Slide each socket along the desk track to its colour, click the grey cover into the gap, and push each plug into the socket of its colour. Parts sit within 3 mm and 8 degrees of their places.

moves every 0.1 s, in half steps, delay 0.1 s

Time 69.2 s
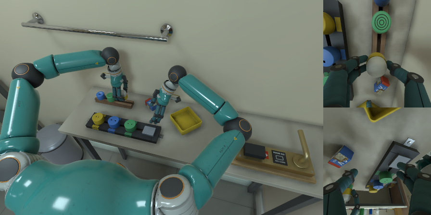C549 R483658380453588494513500401089t500446646i512553646m488553647e561630334 L444654408502600505529495596038t500527645i512472647m488473646e374593374

L429492433
L427502431t500493498i500506499m500505499
L429502433t500492498i500507499m500506499e423492458
L435500438t500491498
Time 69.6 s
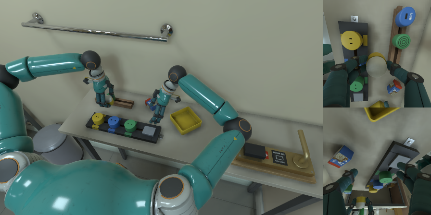C549 R483658380453588494513500401089t500446646i512553646m488553647e561630334 L429650393502600505529494596037t500527645i512472647m488473646e356590367

L446500447i500508499m500507499
L464504465i500508498m500507498
L480512482
L491510493
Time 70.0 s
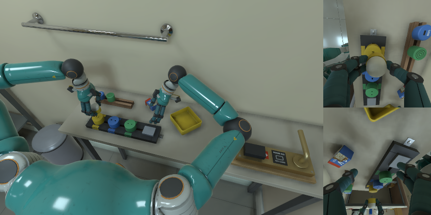C549 R483657380453588494513500401089t500446646i512553646m488553647e561631334 L417651382502600505529494596037t500527645i512472647m488474647e343590359

hold
L500500500500500502500
hold
hold
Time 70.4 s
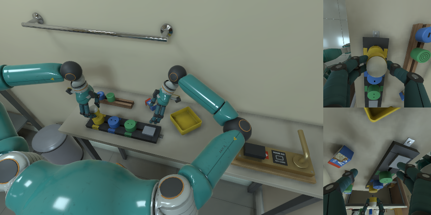C549 R483658380453588494513500401089t500446646i512553646m488553647e561631334 L415652381501600505529495596037t500527646i512472647m488474646e342590358

L500506500t500485495i500511497m500510497
L500512500500500502500t500478492i500517495m500516495
L500514500t500477491i500518495m500517495
L502514500498500502500
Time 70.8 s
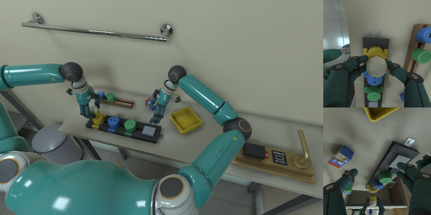C549 R483658380453588494513500401089t500446646i512553646m488553647e561631334 L415653381500600505529495596036t500526645i512472647m488474646e343591359

Li500519495
hold
hold
hold
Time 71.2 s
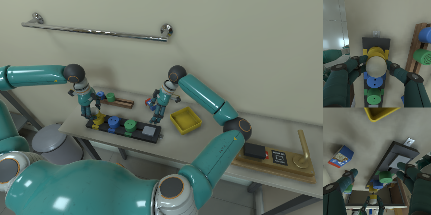C549 R483658380453588494513500401089t500446646i512553646m488553647e561631334 L416655381499600504529496596035t500525645i512472647m488474646e344591359

hold
L500504502
L500506502498500500500
L500508502
L500508500
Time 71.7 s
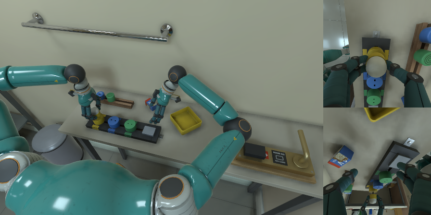C549 R483658380453588494513500401089t500446646i512553646m488553647e561631334 L416656381499600503529497596035t500525645i512472647m488474646e344592360

L500512500
L500518500
L498522500
L498526500
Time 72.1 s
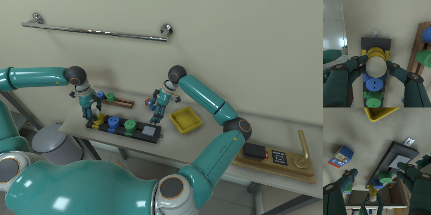C549 R483658380453588494513500401089t500446646i512553646m488553647e561631334 L416659381499600503529497596035t500525645i512472647m488474646e344592360

L498528498
L498530498
L498528500
hold
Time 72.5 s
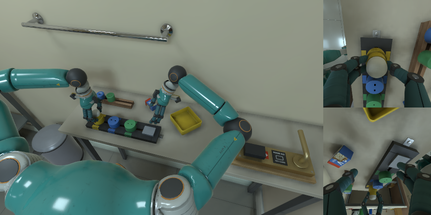C549 R483658379453588494513500401089t500446646i512553646m488553647e561631334 L416660381499600504529497596035t500526645i512473646m488475645e344593361

L498520500
L498514500
L498508500
L498502500
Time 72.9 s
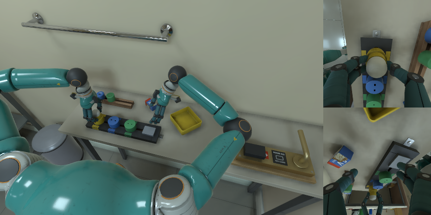C549 R483658379453588494513500401089t500446646i512553646m488553647e561631334 L416660381499600503529497596035t500526645i512473646m488475646e344594361

L498500500e502490496
Le500492496
L500502500
hold
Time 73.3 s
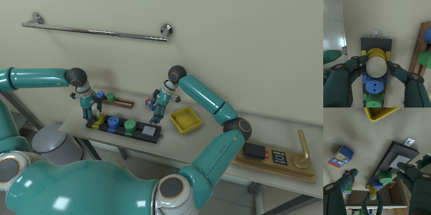C549 R483658380453588494513500401089t500446646i512553646m488553647e561631334 L416660381499600503529497596035t500526645i512473646m488475646e344592360

hold
Lt500488497i500509498m500509498
Lt500501500i500501500m500501500
Lt500502500i500499500m500499500
Lt500502500i500497500m500497500
Lt500503500i500496500m500496500
Lt500505500i500494500m500494500
Lt500506500i500495500m500493500
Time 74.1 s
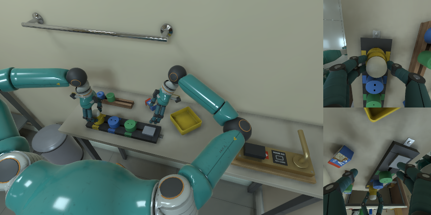C549 R483658380453588494513500401089t500446646i512553646m488553647e561631334 L416660381499600503529497596042t500530645i512470647m488472646e344593360

Li500497500m500493500
Li500499500m500497500
Lm500499501
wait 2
L500486500t500500501m500501500
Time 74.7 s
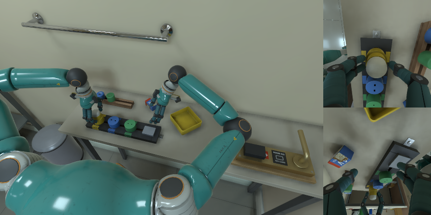C549 R483658380453588494513500401089t500446646i512553646m488553647e561631334 L416660381499600503529497596052t500535645i512466646m488465647e344593360

L500470500
L500448500
L496432502t500499500i500501500m500501500
L475434513
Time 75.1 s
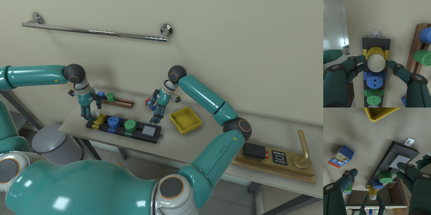C549 R483658380453588494513500401089t500446646i512553646m488553647e561631334 L416654381499600503529497596052t500535646i512466646m488466647e344591359

L457446529
L462470560
L481490588500500500500e513502513
L496500603502500500500
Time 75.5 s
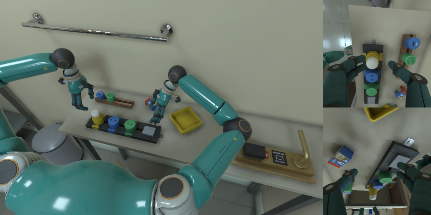C549 R482658379453588494513500401089t500446646i512553646m488553647e561631334 L409642388500600503529497596051t500534646i512467647m488467647e341590356

L503502604
L504516600502500498500
L504530594
L503548570
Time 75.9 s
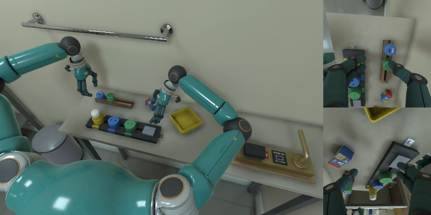C549 R483658380454588494513500401089t500446646i512553646m488553647e561631334 L409644413501600504529496596050t500534646i512467647m488467647e351593365

L503560544504500500500
L502554520e503516508
L501538506
L500518500
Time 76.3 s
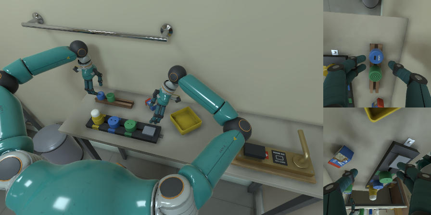C549 R483658380453588494513500401089t500446646i512553646m488553647e561631334 L409655422501600505529495596050t500534646i512467647m488467647e353597368

L500506500
hold
hold
L500500500
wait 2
L502510500
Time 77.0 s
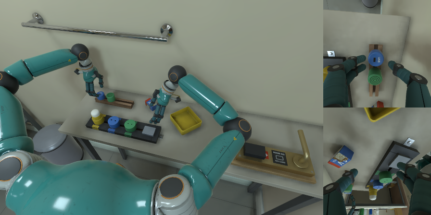C549 R483658380453588494513500401089t500446646i512553646m488553647e561631334 L409657422501600505529495596050t500534646i512467647m488467647e353597368

L502520500
L502530498
L502536498
L500534500
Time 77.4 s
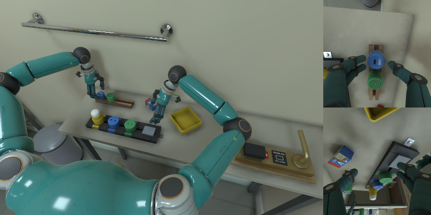C549 R483658380453588494513500401089t500446646i512553646m488553647e561631334 L410662422501600505529495596050t500534646i512467647m488467647e353599369

L500524500
L500512500
hold
L500500500
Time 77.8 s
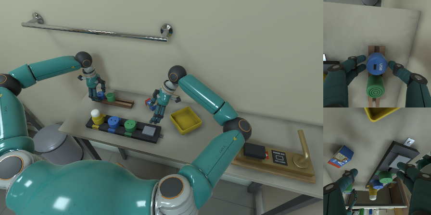C549 R483658380453588494513500401089t500446646i512553646m488553647e561631334 L410666422501600505529495596050t500534646i512467647m488467647e353601369

Lt500495500i500505500m500505500
hold
Lt500495500i500505500m500505500
Lt500495500i500505500m500505500
Lt500495500i500505500m500505500
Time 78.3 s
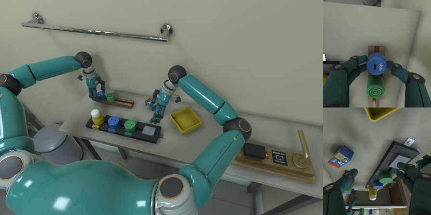C549 R483658380453588494513500401089t500446646i512553646m488553647e561631334 L410666422501600505529495596041t500530646i512471647m488471647e353601369

Lt500499500i500501500m500505500
Lt500498500i500501500m500501500
Lt500494498i500504499m500503499
Lt500490497i500506498m500505498
